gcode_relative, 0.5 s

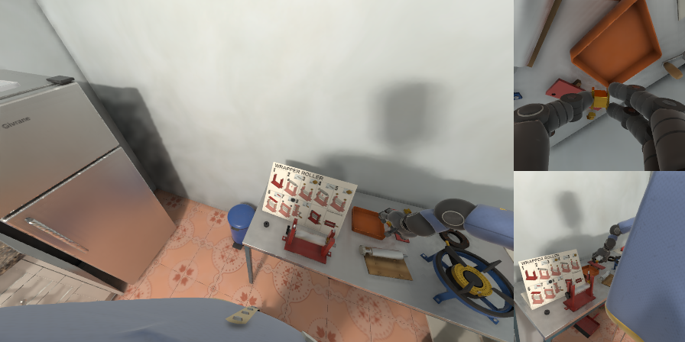R 743 -398 134, 54 -12 -83, 61 73 29, 18, tips 0 -19 175, 15 21 178, -15 21 178. Camera 132 23 877, 66 28 -70, 38 -92 -1

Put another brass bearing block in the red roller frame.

G91 G1 X-47.3 Y102.4 Z36.1 A-2.0 B-1.6 C11.3 S3.0
M100 (thumb) 0.0 0.0 1.5
